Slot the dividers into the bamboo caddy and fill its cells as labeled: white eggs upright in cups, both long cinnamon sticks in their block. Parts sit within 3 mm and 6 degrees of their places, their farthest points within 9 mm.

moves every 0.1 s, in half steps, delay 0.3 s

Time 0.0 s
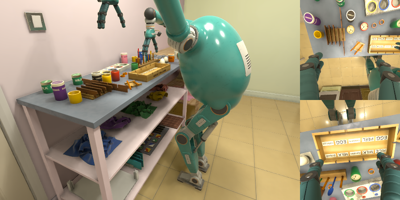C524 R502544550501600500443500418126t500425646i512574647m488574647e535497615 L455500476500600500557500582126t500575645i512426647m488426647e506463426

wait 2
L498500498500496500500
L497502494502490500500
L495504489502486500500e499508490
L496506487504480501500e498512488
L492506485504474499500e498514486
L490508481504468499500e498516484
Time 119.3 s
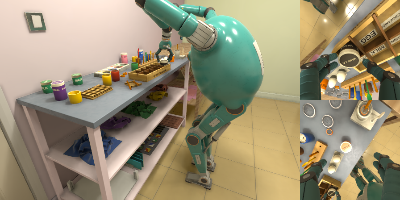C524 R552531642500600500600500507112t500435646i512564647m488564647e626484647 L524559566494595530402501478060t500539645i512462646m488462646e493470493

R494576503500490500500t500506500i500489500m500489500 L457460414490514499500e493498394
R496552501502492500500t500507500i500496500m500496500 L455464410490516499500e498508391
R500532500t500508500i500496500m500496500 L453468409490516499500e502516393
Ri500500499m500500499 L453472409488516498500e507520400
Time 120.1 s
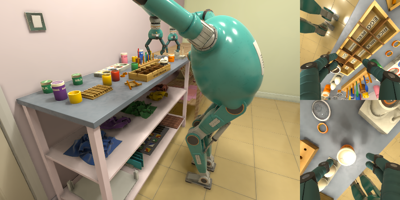C524 R549557644500600500598500518079t500451646i512547646m488547646e623488649 L507542532500598519400501498060t500539645i512462646m488462646e492470452

Rt500502500i500502500m500502500 L452476407490518503500e527530431
Ri500502500m500502500 L451474409490516503500e529528435
Ri500505500m500505500 L452476407490516503500e530530443
L452478407490516503500e531528448
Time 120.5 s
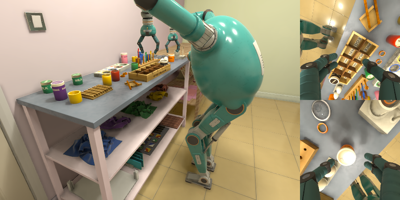C524 R549556644500600500598500518066t500457645i512541647m488541647e623488649 L496536511502599512401500512060t500539645i512462646m488462646e497477432

L453482411490514503500
L455484413490514503500
L463494431492510503500
L476502453496506501500
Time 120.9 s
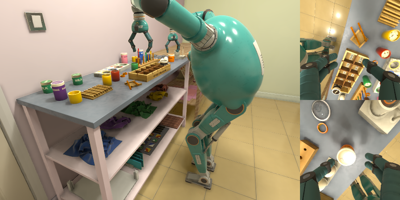C524 R549556644500600500598500518074t500454645i512545647m488545647e623488649 L486531490501600505403500524060t500539645i512462646m488462646e504484418

L487506474498504502500
hold
hold
hold
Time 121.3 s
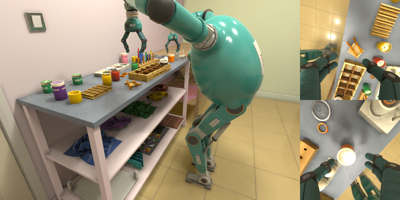C524 R549556644500600500598500518074t500454645i512545647m488545647e623488649 L479530477501600501405500531060t500539645i512462646m488462646e509488411

hold
hold
R498500500
R494504499
R490508499
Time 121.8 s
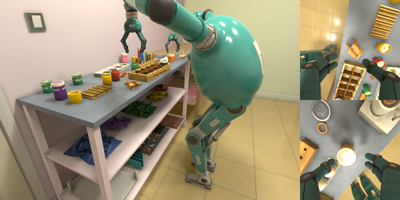C524 R549556644500600500598500518074t500454645i512545647m488545647e623488649 L479531476500600500405500531060t500539645i512462646m488462646e509489411

R488508498
R488508498
hold
R498502500
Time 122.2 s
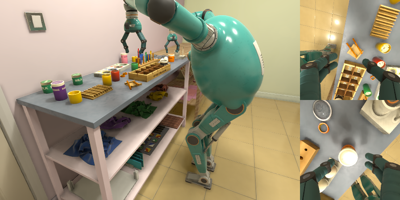C524 R548557644500600500598499518074t500454645i512545647m488545647e622487649 L479531476500600500405500531060t500539645i512462646m488462646e509489411

hold
hold
R500508500t500505500i500495500m500495500
R500518500
R500522500t500505500i500495500m500495500
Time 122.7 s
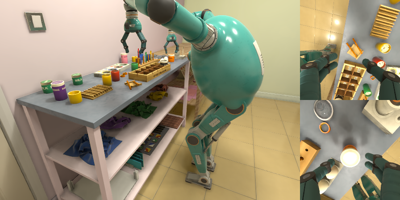C524 R547558643500600500598500518074t500454645i512545647m488545647e620487649 L479530476500600500405500531060t500539645i512462646m488462646e509489411

R500522500500500502500t500505500i500495500m500495500
R500516500t500505500i500495500m500495500
R500510500t500505500i500495500m500495500
Rt500505500i500495500m500495500
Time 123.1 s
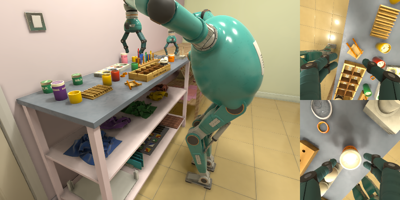C524 R546561643500600500598500518065t500458645i512541647m488541647e619488649 L479531476500600500405500531060t500539645i512462646m488462646e509489411

Rt500505500i500495500m500495500
Rt500505500i500495500m500495500
Rt500500499i500495500m500499500
Rt500504499i500497499m500497499
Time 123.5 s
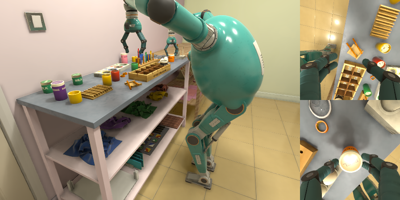C524 R546564643500600500598500518053t500465645i512535647m488535647e619488649 L479531476500600500405500531060t500539645i512462646m488462646e509489411

Rt500511498i500493499m500492499
R500498500t500518496i500489497m500488497
R500482498t500518496i500488498m500487498
R499464496t500518496i500487497m500486497
R498452486t500517496
R495446473
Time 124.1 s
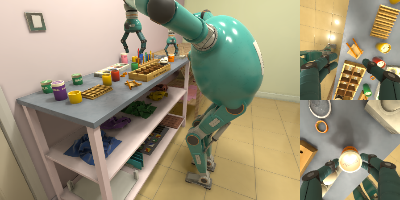C524 R546564643500600500598500518050t500466645i512532647m488533647e619488649 L479531476500600500405500531060t500539645i512462646m488462646e509489411

R494446455498498500500
R492450440
R489454426
R487458414e467468488
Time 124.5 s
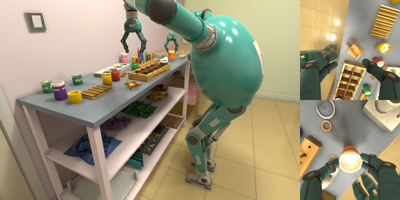C524 R546554640499600500598501518048t500467645i512532646m488533646e620487649 L479530476500600500405500531060t500539645i512462646m488462646e509489411

R486462403500498500500e460462485
R487466399e454462482
R485468399e448462479
R485472399500498500500e445460475
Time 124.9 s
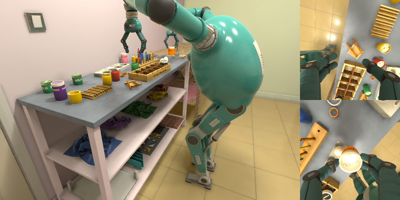C524 R544545627500600500598500519048t500467645i512532646m488533646e616482647 L479531476500600500405500531060t500539645i512462646m488462646e509489411

R487474401
R487482410e443478476
R490494434e454492484
R495506459
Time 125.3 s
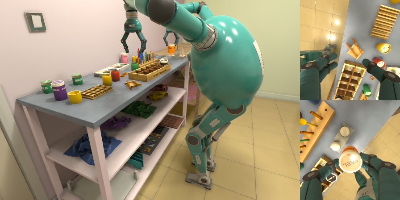C524 R541537602500600501598500520048t500467645i512532646m488533646e604473642 L479531476500600500405500531060t500539645i512462646m488462646e509489411

R498504482
R501502494
R500500500
hold
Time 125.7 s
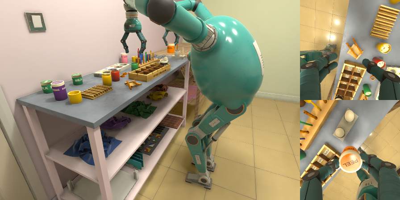C524 R539536587500600501598500521048t500467645i512532646m488533646e594469638 L479531476500600500405500531060t500539645i512462646m488462646e509489411

hold
hold
B503502500
B512508500
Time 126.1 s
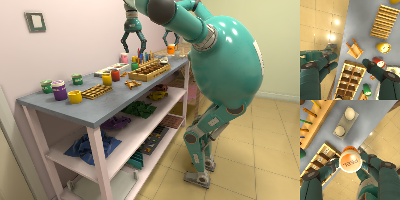C524 R539536586500600500598500521048t500467645i512532646m488533646e593469638 L479530476500600500405500531060t500539645i512462646m488462646e509489411

L496502499 B524517500
B534524500
B540528499
B542529499
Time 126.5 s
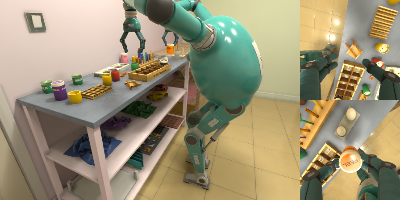C524 R537535586499600500598501521048t500467645i512532646m488533646e591469637 L476530476499600500405499531060t500539645i512462646m488462646e506489410

B539526500
B531521500
B520514500
B508506500
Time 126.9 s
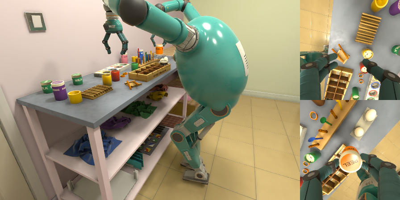C524 R514536583500600500598500520048t500467645i512532646m488533646e571469635 L453531474500600500405500531060t500539645i512462646m488462646e486489408

hold
hold
hold
hold
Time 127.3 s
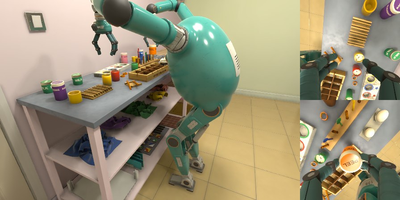C524 R504536582500600500598500520048t500467645i512532646m488533646e559469634 L443531473500600500405500531060t500539645i512462646m488462646e474489407

hold
hold
hold
R498502484
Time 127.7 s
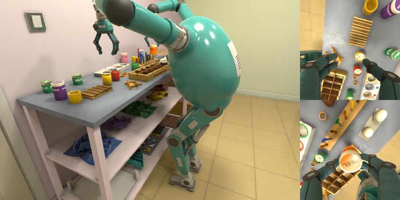C524 R505536582500600500598500520048t500467645i512532646m488533646e560469634 L444531473500600500405500531060t500539645i512462646m488462646e475489407

R495506463
R490510436
R489514416500498500500
R488516406500498502500e431474443
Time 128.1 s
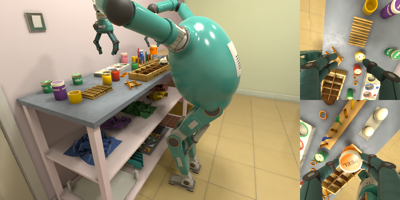C524 R505536580500600500598500520048t500467645i512532646m488533646e559469633 L445531473500600500405500531060t500539645i512462646m488462646e475489407

R487518401e430474432
R487518399e429480426
R487518399498498500500e431488423
R485518399e436490417
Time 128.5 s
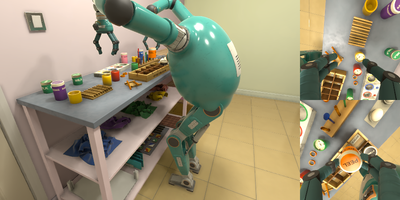C524 R503539562500600501598500521048t500467645i512532646m488533646e545464624 L444530473500600500405500531060t500539645i512462646m488462646e475489407

R487522401500498502500
R489524410500498502500
R491526426
R494526453
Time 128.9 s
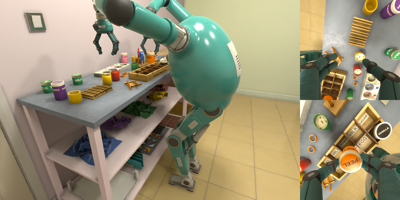C524 R500544539500600500598500522048t500467645i512532646m488533646e530461607 L444530473500600500405500531060t500539645i512462646m488462646e475489407

R497524477
R499514492
hold
hold
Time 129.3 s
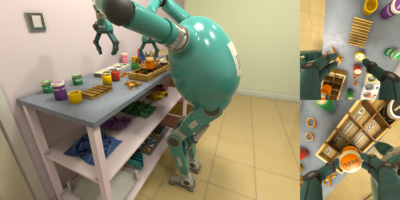C524 R499550525500600501597500523048t500467645i512532646m488533646e520462592 L444531473500600500405500531060t500539645i512462646m488462646e475489407

hold
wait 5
R504500499500500498500
R506502497
R504504497500500498500
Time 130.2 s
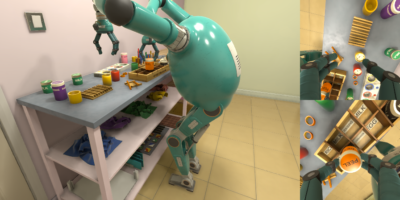C524 R499551525500600500597500523048t500467645i512532646m488533646e519463591 L444531473500600500405500531060t500539645i512462646m488462646e475489407

R502508498
R500518500
R500530500
R500542500
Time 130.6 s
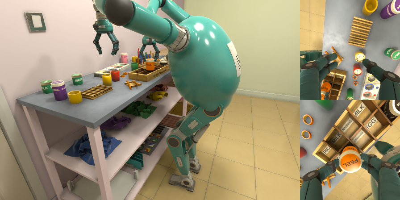C524 R499552524501600500597499523048t500467645i512532646m488533646e519463590 L445531473500600500405500531060t500539645i512462646m488462646e475489407

R500544500e488512486
R500534500
R500518500
R500508500
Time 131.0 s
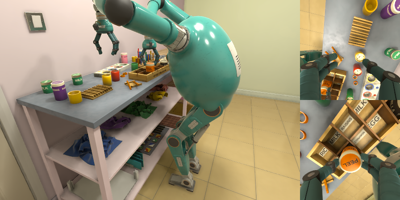C524 R499559524501600500597499523048t500467645i512532646m488533646e517466589 L444531473500600500405500531060t500539645i512462646m488462646e475489407

hold
hold
Rt500513497i500490498m500489498
Rt500504500i500497500m500496500
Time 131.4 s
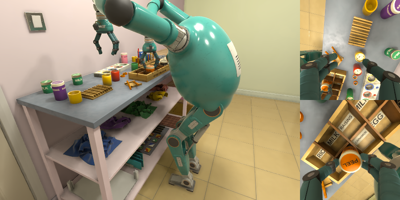C524 R499563524501600500597499523048t500467645i512532646m488533646e515467587 L445530473500600500405500531060t500539645i512462646m488462646e475489407

Rt500499500i500501500m500501500
Rt500498500i500502500m500502500
Rt500497500i500503500m500503500
Rt500496500i500504500m500504500
Rt500496500i500504500m500504500
hold
Ri500502500m500501500
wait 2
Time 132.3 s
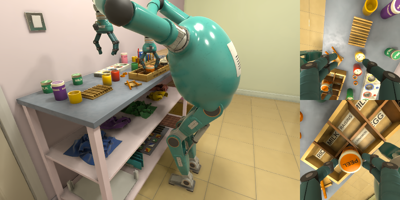C524 R500563524501600500597499523060t500461645i512537646m488538647e515467587 L445531473500600500405500531060t500539645i512462646m488462646e475490407

hold
L500488500
L500474500
L500470500
L500474500
L500484500
hold
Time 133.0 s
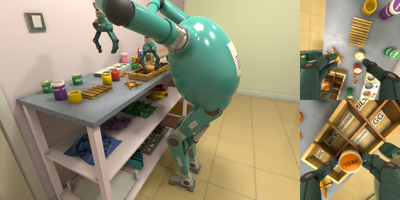C524 R499563524501600500597499523061t500461645i512538646m488538647e515467587 L444528473500600500405500531060t500539645i512462646m488462646e474489407

hold
hold
L500500502500502500500
L496502503500506500500
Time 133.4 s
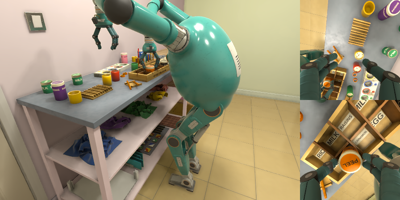C524 R499563524501600500597499523061t500461645i512538646m488538647e515467587 L445524473500600500405500531060t500539645i512462646m488462646e474488408

L489502507500516500500
L481502510500526498500
L474504515500536498500
L470506516500544500500e488484519
L465504518502548500500e487482521
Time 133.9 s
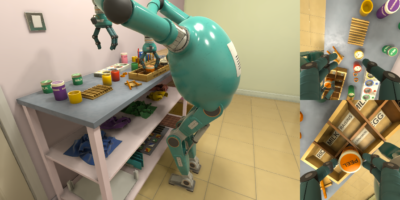C524 R500563524501600500597499523061t500461645i512538646m488538647e515467587 L444524473500600500406500535060t500539645i512462646m488462646e473488409

L463504517502550500500e487484523
L464508515500550500500e485486524
L466504514500544502500e487488521
L470504512500538502500e490488519
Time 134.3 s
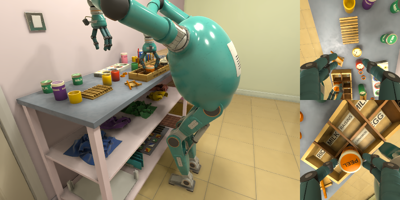C524 R499563524501600500597499523061t500461645i512538646m488538647e515467587 L438525476501600501420500561060t500539645i512462646m488462646e470485413

L477504507498530502500e492492515
L485502504500520502500e497494508
L494502501e500498502
L498500500
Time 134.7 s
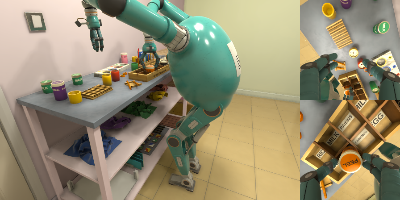C524 R499563524501600500597499523061t500461645i512538646m488538647e515467587 L429526480501600500449500586060t500539645i512462646m488462646e467482418

L500500500
hold
Lt500501500m500499500
R500490500 L491506505t500507500i500493500m500493500
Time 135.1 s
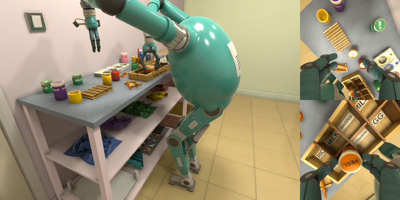C524 R500563524501600500597499523061t500461645i512538646m488538647e515467587 L427527481500600500457500590060t500539645i512462646m488462646e467481419

R500472502 L476516511
R504458515 L457530521
R510452532 L436544530
R515452556 L423552536
R522456579 L418556540
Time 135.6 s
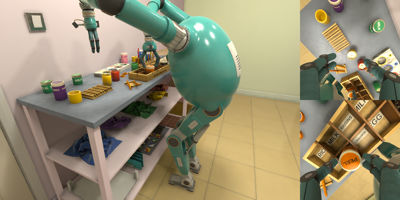C524 R499560524501600500597499523061t500461645i512538646m488538647e516466588 L425528482500600500457500590069t500544645i512457646m488457646e466481421

R526460592 L418558542500502502500
R528466596 L418558542e457516581
R528472598 L420558538500500502500e463522580
R529474601 L427558535
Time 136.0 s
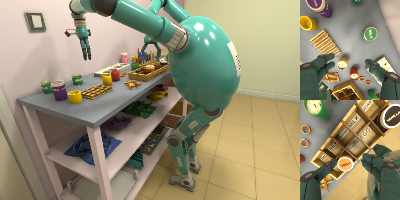C524 R503550536500600500597499523061t500461645i512538646m488538647e525462601 L409539489501600500457500590073t500546645i512455646m488455646e457481433

R529476601e591514576 L444552527
R528478598e594518567 L465540518
R530478599e595528561 L483524508
R529478601 L494510501
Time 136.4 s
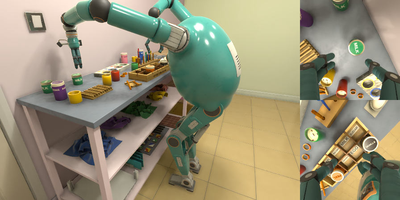C524 R509543558500600500597500523061t500461645i512538646m488538647e543463621 L392552498501600500457501590073t500546645i512455646m488455646e449487451

R527478600e590550552
R529480601
R529480603
R527480600 L500500500
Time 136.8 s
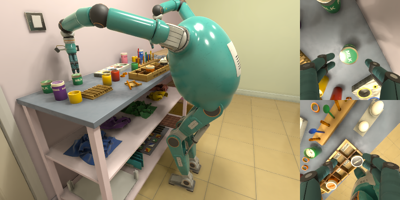C524 R515538580500600500597500523061t500461645i512538646m488538647e565469635 L387558500500600500457500590073t500546645i512455646m488455646e446491457

R527480600
R529482601500500498500
R528486598
R526490594
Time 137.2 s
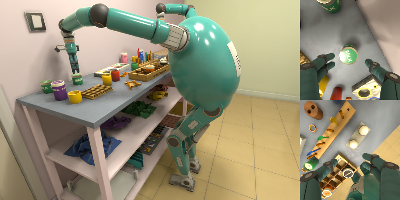C524 R521533603499600500597501523061t500461645i512538646m488538647e585480642 L387558500500600500457500590073t500546645i512455646m488455646e447491457

R521496573
R514504550
R507506527
R503504508
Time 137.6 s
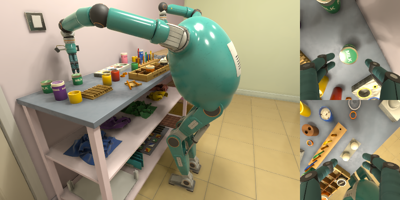C524 R527530624500600500597500523061t500461645i512538646m488538647e598488643 L387558500500600500457500590073t500546645i512455646m488455646e447491457

hold
hold
hold
L500508498t500494500i500505500m500505500
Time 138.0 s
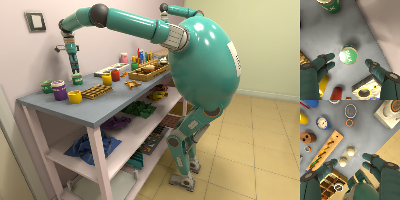C524 R529530631500600500597500523061t500461645i512538646m488538647e601490643 L387558500500600500457500590073t500546645i512455646m488455646e447491457

L499518494
L499528494i500505500m500505500
L498532498t500495500i500505500m500505500
L500526500t500495500i500505500m500505500
L500516500t500495500i500505500m500505500
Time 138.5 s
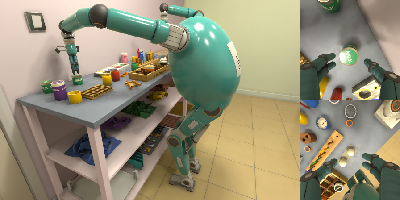C524 R529530631500600500597500523061t500461645i512538646m488538647e601490643 L387559500500600500457500590069t500543645i512457646m488457646e446492456

L500508500t500495500i500505500m500505500
Lt500496500i500505500m500505500
Lt500496500i500505500m500505500
Lt500501500i500505500m500499500
